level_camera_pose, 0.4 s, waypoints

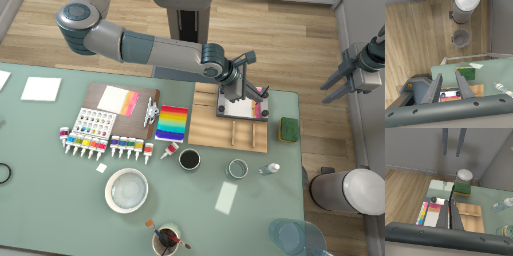R 228 636 325, 70 71 -7, -11 1 -99, 5. L 439 592 317, 0 100 0, -8 0 -100, 40. Base. Camera 770, -1 95 32, 100 1 0
R557659331570571493489501401005 L610648329500600500492500400040 B500500500

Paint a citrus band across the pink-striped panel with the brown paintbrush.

R556659324570571492489500401000
